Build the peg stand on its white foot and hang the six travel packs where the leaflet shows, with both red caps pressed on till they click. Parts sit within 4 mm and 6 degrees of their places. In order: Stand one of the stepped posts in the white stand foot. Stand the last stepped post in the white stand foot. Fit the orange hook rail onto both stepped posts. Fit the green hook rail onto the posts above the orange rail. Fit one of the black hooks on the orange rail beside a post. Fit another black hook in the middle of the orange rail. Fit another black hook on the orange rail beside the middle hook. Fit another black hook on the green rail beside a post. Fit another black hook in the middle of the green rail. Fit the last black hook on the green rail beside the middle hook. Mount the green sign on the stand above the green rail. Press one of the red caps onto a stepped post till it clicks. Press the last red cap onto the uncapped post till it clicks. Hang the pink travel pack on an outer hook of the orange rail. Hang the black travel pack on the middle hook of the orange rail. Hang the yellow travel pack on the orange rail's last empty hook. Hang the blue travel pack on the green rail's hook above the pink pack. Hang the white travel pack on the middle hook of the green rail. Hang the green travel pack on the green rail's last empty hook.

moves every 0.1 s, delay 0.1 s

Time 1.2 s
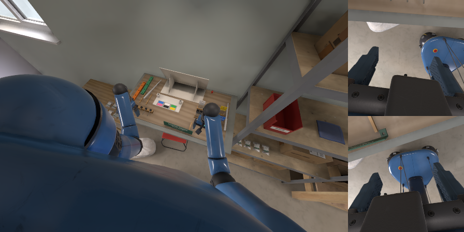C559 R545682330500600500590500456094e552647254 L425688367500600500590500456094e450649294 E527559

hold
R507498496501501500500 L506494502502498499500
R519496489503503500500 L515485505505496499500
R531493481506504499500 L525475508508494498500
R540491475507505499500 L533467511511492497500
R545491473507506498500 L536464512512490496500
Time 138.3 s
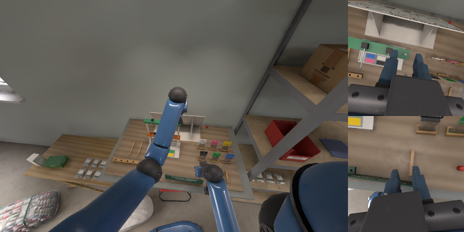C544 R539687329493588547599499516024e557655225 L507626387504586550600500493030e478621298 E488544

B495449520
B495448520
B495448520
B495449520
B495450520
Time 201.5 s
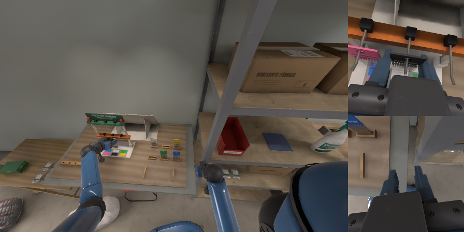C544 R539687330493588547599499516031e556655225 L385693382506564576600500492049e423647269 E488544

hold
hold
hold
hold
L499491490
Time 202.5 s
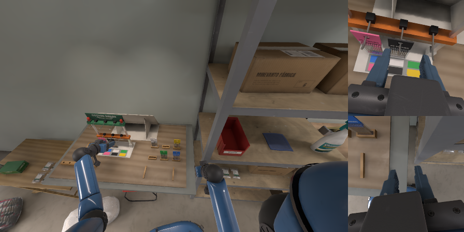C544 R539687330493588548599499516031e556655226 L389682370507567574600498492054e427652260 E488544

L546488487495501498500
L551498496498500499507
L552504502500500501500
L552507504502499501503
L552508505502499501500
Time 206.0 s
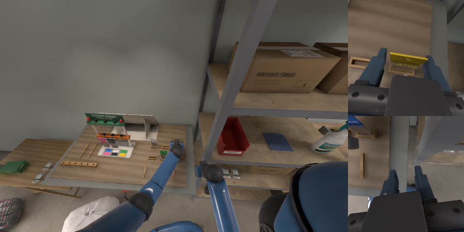C544 R539687330493588547599499516031e556655225 L506703388504564576600500494067e468645273 E488544

L500499500500500500460
L500500500500500500460
L500500500500500500460
L500500500500500500460
L500499500500500500490
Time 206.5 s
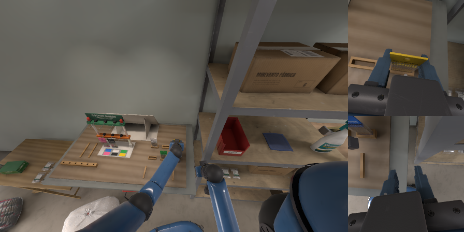C544 R539687330493588547599499516031e556655225 L506703388504564576600500494050e468645273 E488544

L500499499500500500490
L500500499500500500490
L500500500
hold
hold
hold
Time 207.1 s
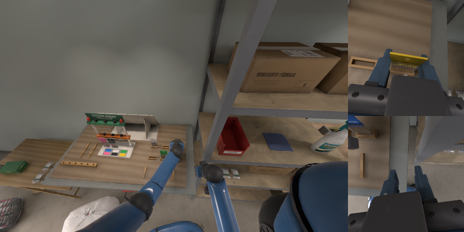C544 R539687330493588547599499516031e556655225 L506703388504564576600500494049e468645274 E488544

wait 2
L500487500
L498474499
L492470497501501499500
L482474495502502497500
L467484492503503496500
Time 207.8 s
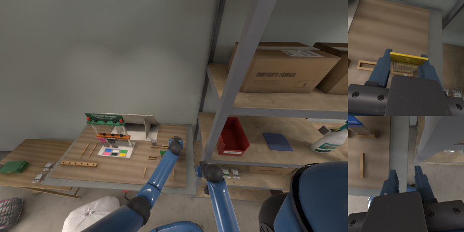C544 R539687330493588547599499516031e556655225 L503693387506564577600499493049e466647270 E488544

L455494490504504494500
L449498488505505493500
L448498487505505494500
L448499487504504495500
L448500488503502496500
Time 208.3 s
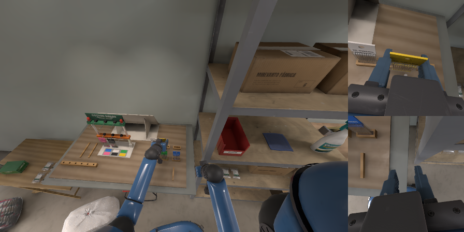C544 R539687330493588547599499516031e556655225 L478689380519557580598489484049e453655256 E488544

L448500488502501498500
L447501488
L447503489499500502500
L446504489498499503500
L445504489497497504500
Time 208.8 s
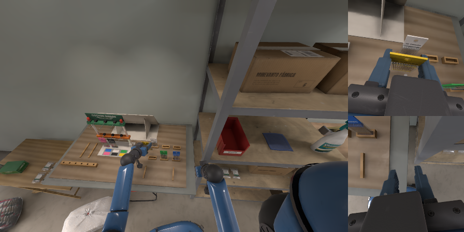C544 R539687330493588547599499516031e556655225 L449690373522555581598487482049e445658247 E488544

L445504489496497505500
L446504489496497506500
L446504489496496506500
L445504489496496506500
L446503490496497505500
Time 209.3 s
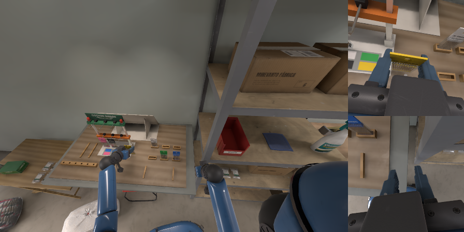C544 R539687330493588547599499516031e556655225 L419692367512562578599496489049e441658246 E488544

L454499495498497503500
L466494501500497502500
L482495512
L496497519
L502499514
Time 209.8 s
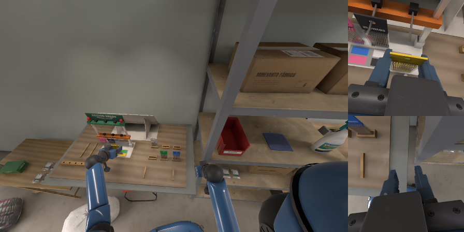C544 R539687330493588548599499516031e556655225 L401691368506564577600500492049e435656251 E488544

L501500505
hold
hold
L500499505
L501500511
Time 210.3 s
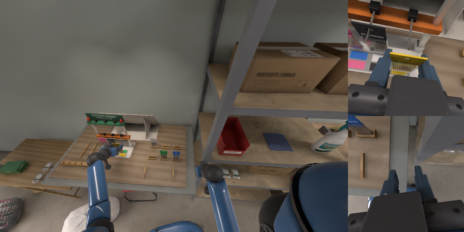C544 R539687330493588548599499516031e556655225 L401691371506564577600500493049e434655254 E488544

L502501513
L502503513
L501502514
L501502513
L501503511
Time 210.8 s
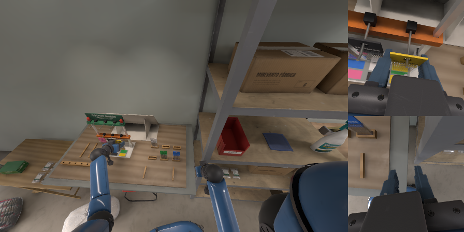C544 R539687330493588547599499516031e556655225 L401692378506564576600500492049e432653260 E488544

L501503509
L500501505
hold
hold
hold
L500500499500500500510
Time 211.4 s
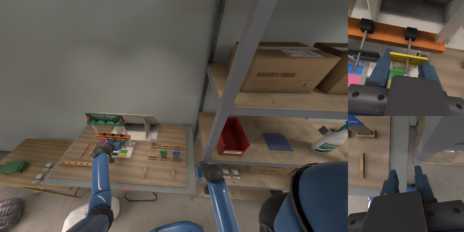C544 R539687330493588547599499516031e556655225 L402693381506564577600500492049e431651263 E488544

L500500500500500500505
hold
hold
hold
hold
hold
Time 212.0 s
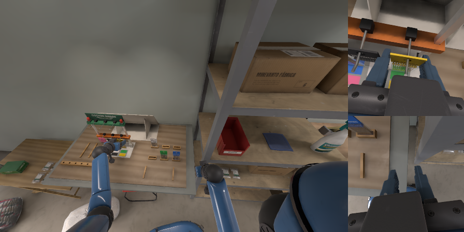C544 R539687330493588547599499516031e556655225 L402693381506564577600500492054e431651263 E488544

hold
L499491489
L500483478
L508480472498500501500
L520481470495499502500
L534488473493499502500
